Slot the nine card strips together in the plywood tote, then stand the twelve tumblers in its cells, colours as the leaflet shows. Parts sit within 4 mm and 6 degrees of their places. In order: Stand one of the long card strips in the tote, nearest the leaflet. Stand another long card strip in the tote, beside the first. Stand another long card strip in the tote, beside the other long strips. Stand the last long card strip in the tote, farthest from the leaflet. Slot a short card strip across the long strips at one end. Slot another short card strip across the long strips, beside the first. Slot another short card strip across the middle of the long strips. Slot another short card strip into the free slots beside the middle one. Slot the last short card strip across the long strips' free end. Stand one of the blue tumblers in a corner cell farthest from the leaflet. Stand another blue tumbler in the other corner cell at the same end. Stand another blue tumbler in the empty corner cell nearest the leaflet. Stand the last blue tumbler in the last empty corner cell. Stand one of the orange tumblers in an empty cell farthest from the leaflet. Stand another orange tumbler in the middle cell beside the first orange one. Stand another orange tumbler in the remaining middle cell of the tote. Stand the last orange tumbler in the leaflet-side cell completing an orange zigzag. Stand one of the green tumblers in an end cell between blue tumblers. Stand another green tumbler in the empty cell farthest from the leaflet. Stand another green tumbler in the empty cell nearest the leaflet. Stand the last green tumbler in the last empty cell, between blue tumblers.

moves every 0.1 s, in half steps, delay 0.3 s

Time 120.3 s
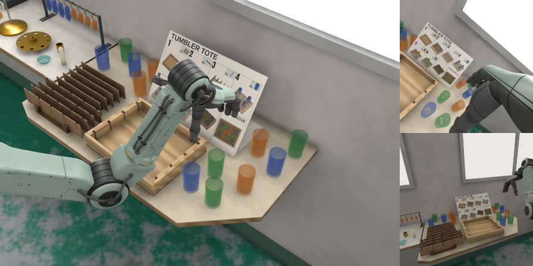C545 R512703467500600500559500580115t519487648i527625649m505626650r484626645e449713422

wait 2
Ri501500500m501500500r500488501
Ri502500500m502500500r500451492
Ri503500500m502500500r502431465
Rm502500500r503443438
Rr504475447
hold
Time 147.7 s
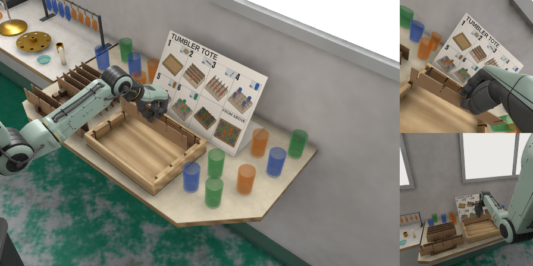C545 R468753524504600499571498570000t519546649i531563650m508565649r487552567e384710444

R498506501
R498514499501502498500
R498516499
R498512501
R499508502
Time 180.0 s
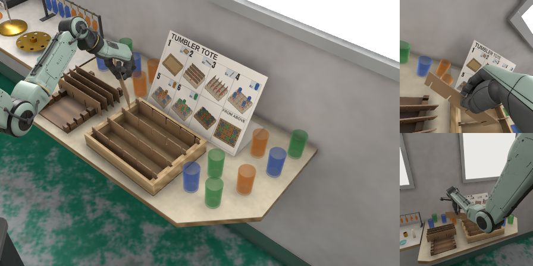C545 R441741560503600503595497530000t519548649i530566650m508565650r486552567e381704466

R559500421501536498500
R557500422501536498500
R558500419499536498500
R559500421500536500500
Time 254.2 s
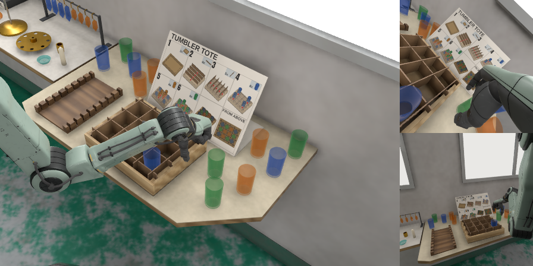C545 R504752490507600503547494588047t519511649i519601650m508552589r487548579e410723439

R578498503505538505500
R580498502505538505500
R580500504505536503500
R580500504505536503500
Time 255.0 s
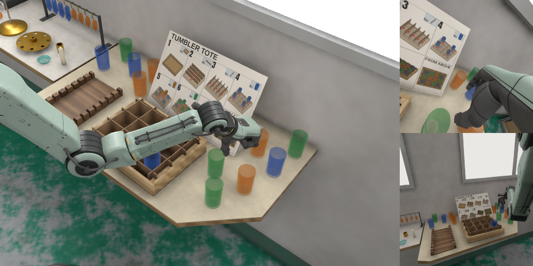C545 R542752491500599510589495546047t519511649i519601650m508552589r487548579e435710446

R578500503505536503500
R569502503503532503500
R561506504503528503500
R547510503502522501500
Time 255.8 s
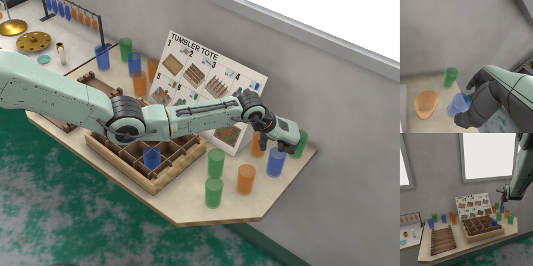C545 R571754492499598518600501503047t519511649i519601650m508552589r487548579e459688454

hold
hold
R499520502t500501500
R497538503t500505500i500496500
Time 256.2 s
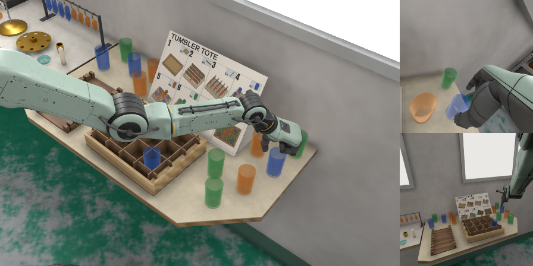C545 R571754492500598517600500502047t519511649i519601650m508552589r487548579e459688454

R497538503
R499528502t500505500i500496500
R498514501t500504500i500495500
Rt500504500i500495500
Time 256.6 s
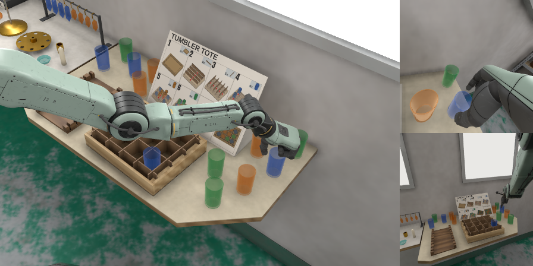C545 R571761493500598517600500502041t519515649i519598650m508552589r487548579e460686455

Rt500504500i500495500
Rt500504500i500495500
Rt500504500i500498500
Rt501502500i501496500
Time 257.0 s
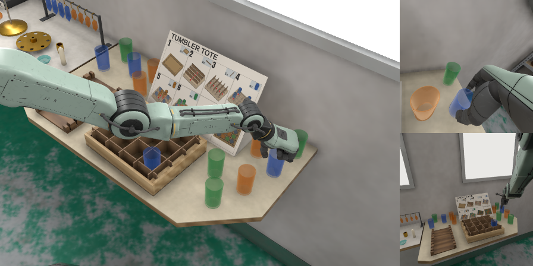C545 R571763493500598517600500502034t519520649i519593650m508552589r487548579e460686455

Rt501506499i501491499m500500498r500501498
Rt501511498i502487498m500500496r500500496
Rt500512498i501487498
Rt500514498i501486498m500500496r500500497
Rm500500496r500500497
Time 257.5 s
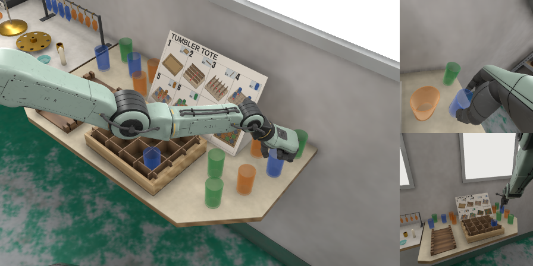C545 R571763493500598517600500502031t520521649i520590650m508552587r487549577e460686455

Rt501514498m500500496r500500497
R500494500m500500496r500501497
R500466500m500500496r500501497
R500434500
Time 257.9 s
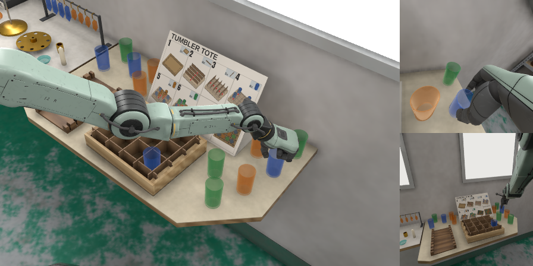C545 R571763493500598517600500502031t519521649i519590650m508553582r487548573e460686455

R496410501m500501497r500501497
R488402503
R467422509
R448448515r500502499
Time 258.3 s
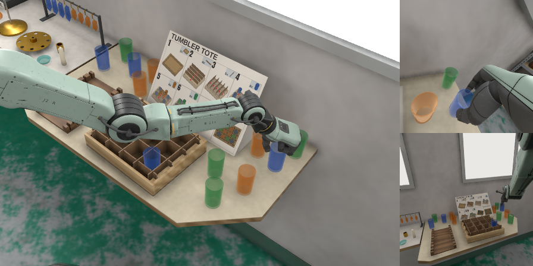C545 R571753493500598517600500502031t519521649i519590650m508553578r487549570e458689454

R432466517
R417478521501498502500
R405488525
R399496524499498502500
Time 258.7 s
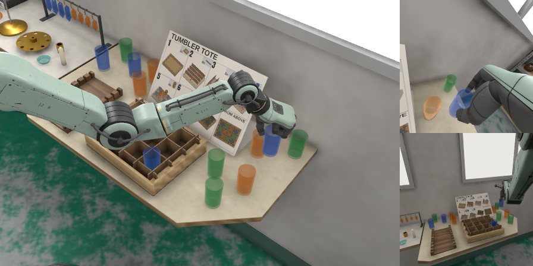C545 R562737495501598518600499502031t519521649i519590650m508554576r487552568e452695454

R397500527499496502500
R397502527
R396502527
R396502527499498502500
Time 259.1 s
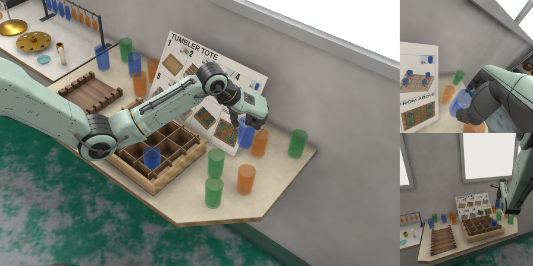C545 R538735501501598517600499503031t519521649i519590650m508554576r487552568e434710454

R397500527501496502500
R397502527
R399506526
R405512525499498502500
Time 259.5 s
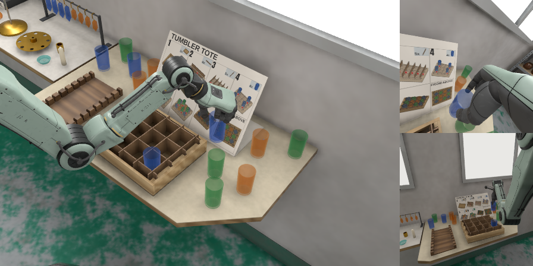C545 R516735507501598518600499505031t519521649i519590650m508554576r487552568e418718453

R421520520499496502500
R449526512
R475526507
R492516502
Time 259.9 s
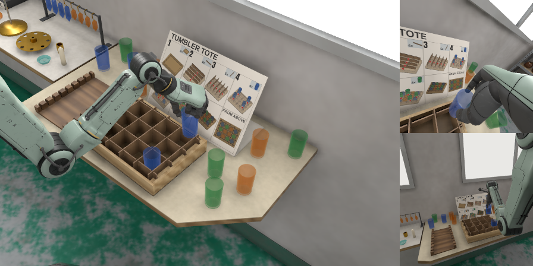C545 R495737513500598517600499506031t519521649i519590650m508554576r487552568e405722450

hold
R500500500501500502500
hold
hold
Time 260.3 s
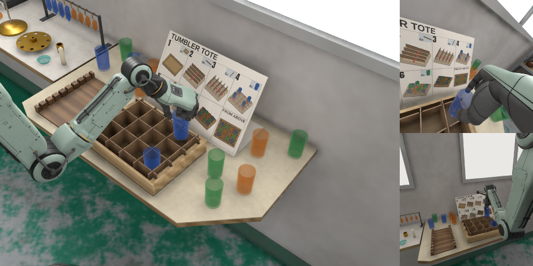C545 R492741514499598517600500507031t519521649i519590650m508554576r487552568e402723449

R499522498
R499544498
R499554498
R500554500
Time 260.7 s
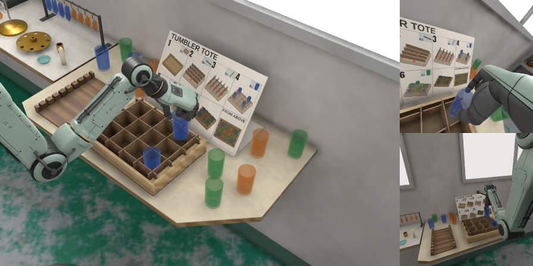C545 R492743514499598517600500507031t519521649i519590650m508554576r487552568e402723448

R500550500
R499542498
R499530498
R500518500t500513498
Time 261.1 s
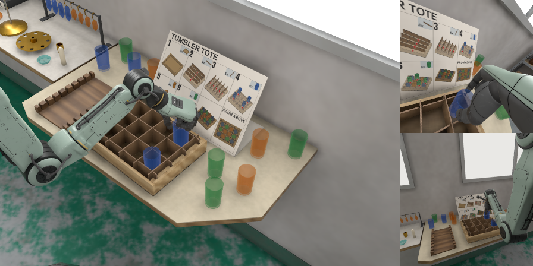C545 R492755514498598517600500507031t519521649i519590650m508554576r487552568e399724446

R500508500
hold
hold
hold
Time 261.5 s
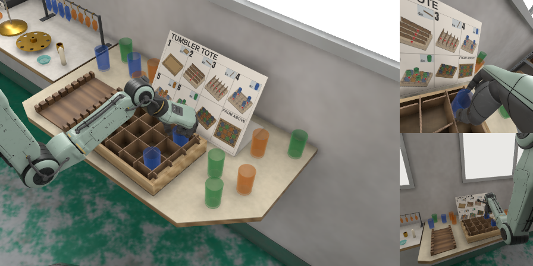C545 R492760513499598517600500507031t519521649i519590650m508554576r487552568e398725445

R500504500t500507499i501493499
Rt500499500i500499500
Ri500501500
R500502500
R500500500t500499500i500501500
R498492501i500501500
R495468504t500495500i500505500m500500501r500500501
R489446511500498500500t500492500i500508500m500499506r500498505
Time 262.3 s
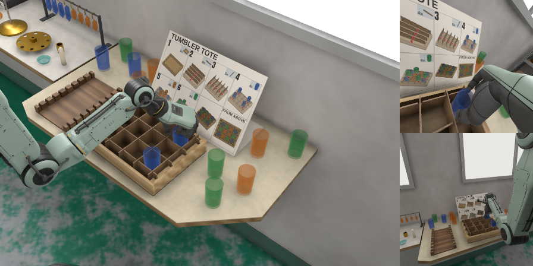C545 R492760513499598517600500507034t519520649i519592650m508554576r487552568e398725445

R467450532500492500500i500508500m500500507r500499506
R442464554500488500500i501504500m500500507r500499506
R431482563500488500500m500500507r500499506
R428494568500486500500r500498505
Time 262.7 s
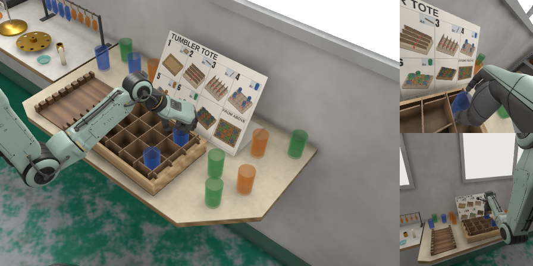C545 R490752515499598518600500508043t519513649i519599650m508553580r487551571e398724446

R431500571501486502500m500500504r500498504
R436500574501486502500
R439500578501484502500
R442500581501484502500
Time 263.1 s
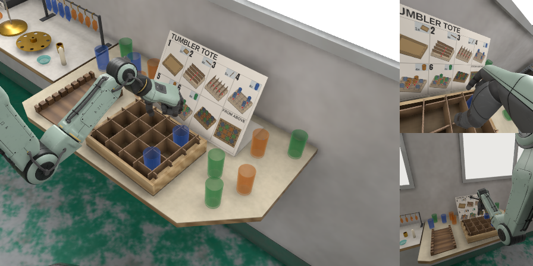C545 R474749530498599517598499518047t519511649i520601650m508553588r487549578e395724449

R445500584500486500500
R449500585500486500500
R456500587502484501500
R461500590502484501500
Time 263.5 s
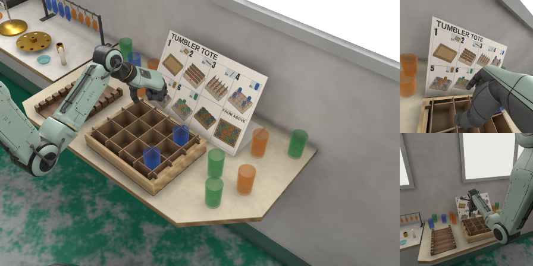C545 R461749547495599516596500529047t519511649i520601650m508553590r487548580e395723457

R463498591501484502500
R468498592500486500500
R475500594502486499500
R480500597502486501500
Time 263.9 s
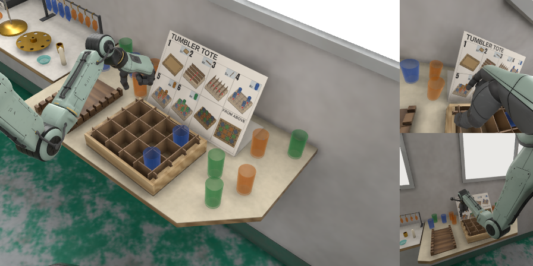C545 R451749567493599515592500540047t519511649i520601650m508553590r487548580e397719469

R484498598502486501500
R488498597502486499500
R493498593502486499500
R496500590502486499500
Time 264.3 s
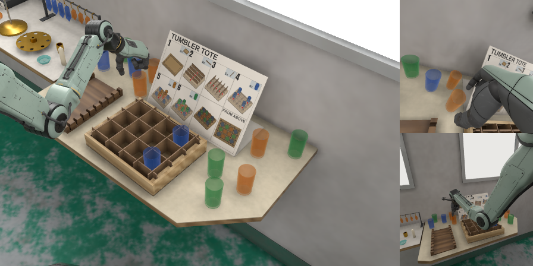C545 R445749589491599514587501550047t519511649i520601650m508553590r487548580e400710485

R499504579502490499500
R501510568504492499500
R501518554504492499500
R501524533
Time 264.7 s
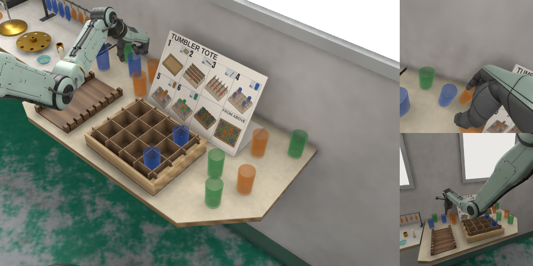C545 R444749608490599513582501558047t519511649i520601650m508553590r487548580e402701497

R502524514
R503514503
hold
hold
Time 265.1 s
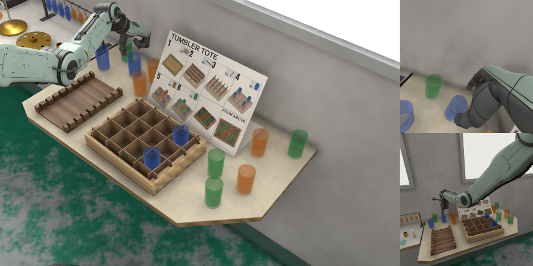C545 R443754620489599513578500562047t519511649i520601650m508553590r487548580e404689508

hold
hold
R495506495
R490510493
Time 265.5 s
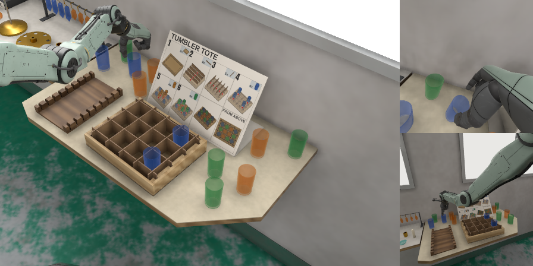C545 R444755620490599514579500562047t519511649i520601650m508553590r487548580e404689508

R493508496500498500500
hold
hold
R500514500t501503500i500499500
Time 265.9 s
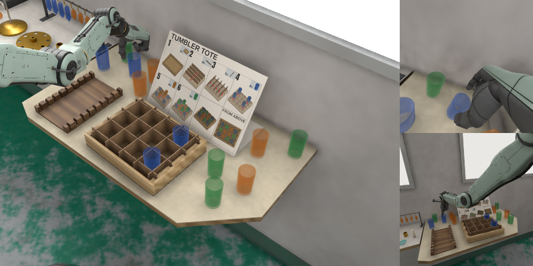C545 R442756619490599514578499562047t519511649i520601650m508553590r487548580e404691507

R500530500t501506500i500496500
R500530500t500506500
R500522500t500505500i500496500
R499512498t500504500i500495500
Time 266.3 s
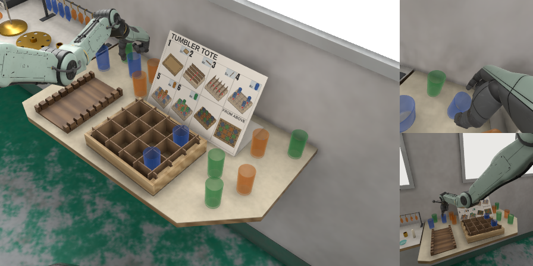C545 R442760619489599513578500563043t520514649i520600650m508553590r487548580e404690508

Rt500504500i500495500
Rt500503500i500495500
Rt500503500i500495500
Rt500499500i500499500
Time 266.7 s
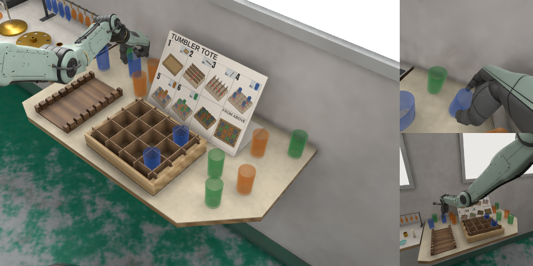C545 R442763619490599514578500563035t520520649i520594650m508553590r487548580e404690508

Rt500504499i500495499m500500499r500500499
Rt501510499i501490499m500499496r500500496
Rt501513498i501488498
Rm500500496r500500496
Rt501513498i502487498m500500496r500500497
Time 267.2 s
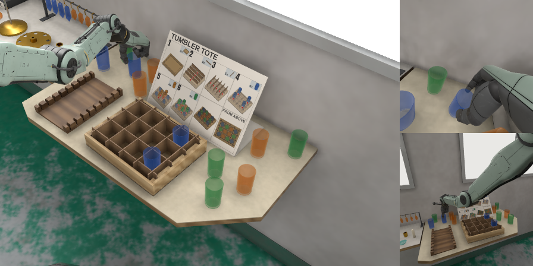C545 R442763619490599514578500563032t519521648i520591650m508553588r487548578e404690508

Rm500500496r500500497
R500494500m500500496r500501497
R500468500i501487498m500500496r500501497
R500436500
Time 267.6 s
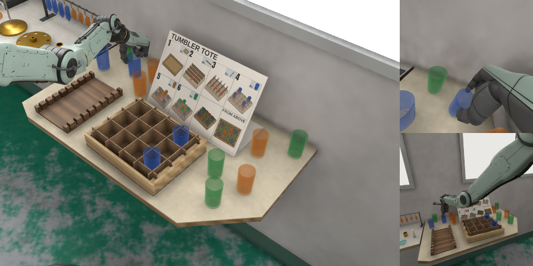C545 R442763619490599514578500563031t520522648i520591650m508552583r487548574e404690508

R502412499m500500497r500501497
R501402496498502501500
R504412478499506502500m500501498r500501498
R507428459500510500500
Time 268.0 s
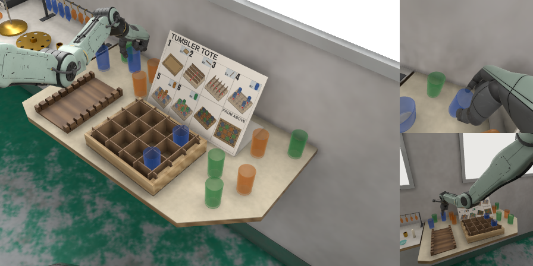C545 R442751619490598514578499562031t520522648i520591650m508552578r487550570e403692506

R511448437498514501500m500501499r499502499
R514466417498520501500
R517484404498522501500
R517494400498524501500
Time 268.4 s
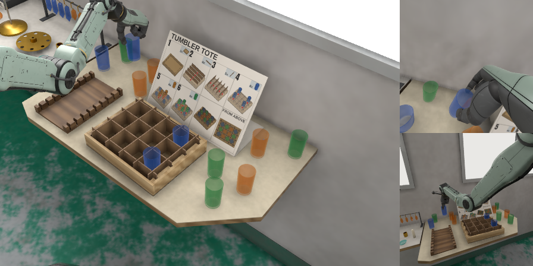C545 R444734611490598515583500556031t520522648i520591650m508553576r486551568e403698501

R517500400498524501500
R517502398498524501500
R517500398498526501500
R517500398498526501500
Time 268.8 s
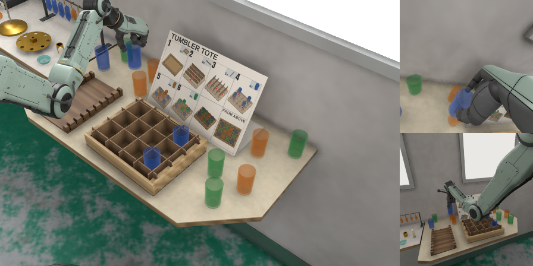C545 R447732592493598517590499543031t520522648i520591650m508554576r486552567e401706491

R517504398496524501500
R517508400496524501500
R517516406498524501500
R514528417498520501500
